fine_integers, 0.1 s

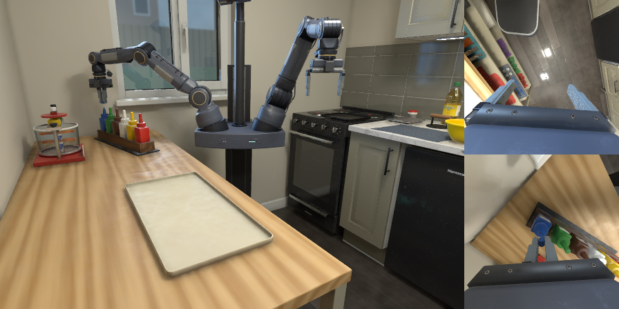R -57 -756 217, 0 0 -100, 12 99 0, 13. L 431 308 304, 0 0 -100, 0 100 0, 110. Base. Camera 1532 -40 395, -96 0 -29, 0 100 0
-5680,-75601,21749,1957,31321,70,1252,43070,30778,30433,-3,-31399,-23,11000,0,0,0

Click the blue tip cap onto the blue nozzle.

-5691,-75589,21576,1955,31321,51,0,43076,30797,30425,0,-31400,-12,11000,-8,-9,1
